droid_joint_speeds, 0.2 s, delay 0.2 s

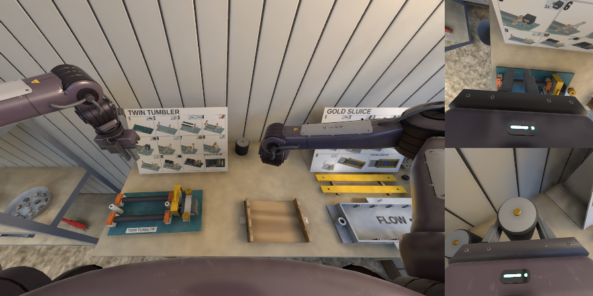R joints 97 36 -121 105 -70 -56 9, 584 -245 111, 73 -38 -58, -46 -89 0, 64. L joints 123 61 -125 104 -81 14 -48, 465 340 177, 0 0 -100, 5 -100 0, 20. Torso joints 770. Base. Head 0 50. Camera 134 1 626, 64 0 -77, 0 -100 0

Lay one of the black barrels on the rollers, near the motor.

[0.56, -0.57, -0.11, 0.05, -0.40, 1.12, 0.80, 0.50, -0.01, -0.03, 0.00, -0.04, 0.01, 0.01, 0.00, 0.82, -0.001, 0.000, 0.000, 0.00, 0.00, 0.00]
